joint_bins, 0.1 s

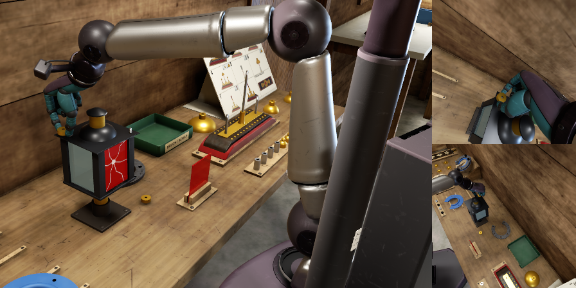R joints -21 16 12 86 -22 45 31, 545 264 229, 0 0 -100, 98 20 0, 8, tips 15 30 124, 15 63 126, 6 43 70, -10 40 63, -21 39 56. Torso joints 575. Camera -295 596 665, 65 -60 -46, -64 -76 8

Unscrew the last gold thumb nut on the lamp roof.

138 128 135 128 142 126 104 0 128 128 128 128 128 128 128 128 128 128 128 128 128 128 128 128
